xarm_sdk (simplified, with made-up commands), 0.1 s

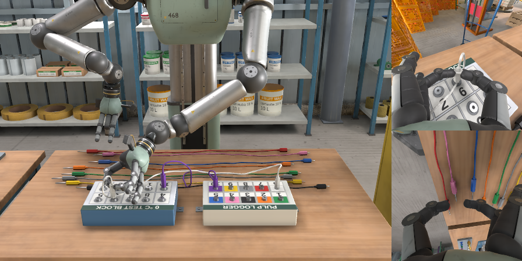R 192 -309 94, 10 -11 -99, 100 1 10, 24, tips 0 -22 129, 23 102 129, 0 20 130, -23 102 129. L 594 -209 99, 78 -48 -40, -53 -85 -2, 8, tips 0 16 130, 23 -77 145, 0 -10 131, -23 -77 145. Base. Camera 1563 67 671, -92 -3 -38, -3 100 -2
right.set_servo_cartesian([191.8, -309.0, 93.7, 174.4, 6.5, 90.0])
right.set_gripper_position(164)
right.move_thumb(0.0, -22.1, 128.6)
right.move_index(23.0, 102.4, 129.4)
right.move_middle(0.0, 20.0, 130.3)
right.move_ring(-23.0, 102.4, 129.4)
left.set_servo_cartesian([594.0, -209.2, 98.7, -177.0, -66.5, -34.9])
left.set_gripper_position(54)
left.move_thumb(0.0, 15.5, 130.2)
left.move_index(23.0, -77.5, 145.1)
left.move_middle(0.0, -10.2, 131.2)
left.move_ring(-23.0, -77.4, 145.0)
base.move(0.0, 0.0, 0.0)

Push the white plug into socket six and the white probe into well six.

right.set_servo_cartesian([192.8, -309.5, 93.8, 174.4, 6.5, 90.0])
right.move_thumb(0.0, -22.8, 128.6)
right.move_index(23.0, 102.0, 129.8)
right.move_middle(0.0, 20.1, 130.2)
right.move_ring(-23.0, 102.0, 129.8)
left.set_servo_cartesian([594.0, -208.9, 96.1, -175.9, -65.7, -35.9])
left.set_gripper_position(57)
left.move_thumb(0.0, 15.9, 130.7)
left.move_index(23.0, -76.9, 145.1)
left.move_middle(0.0, -10.4, 131.1)
left.move_ring(-23.0, -76.8, 145.1)
base.move(0.1, -0.1, 0.0)
